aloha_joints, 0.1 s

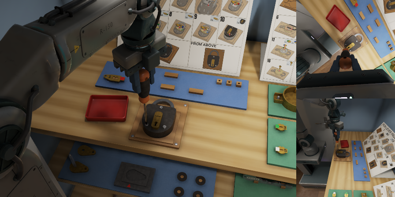R joints 3 -8 -11 109 -2 79 110, 387 -90 1063, 1 0 -100, 83 -55 1, 31. Torso joints 384. Camera -93 -257 1584, 63 21 -75, 25 -97 -6
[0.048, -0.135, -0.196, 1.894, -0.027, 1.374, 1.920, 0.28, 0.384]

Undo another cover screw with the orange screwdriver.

[0.005, -0.127, -0.231, 1.895, -0.038, 1.370, 1.372, 0.00, 0.383]
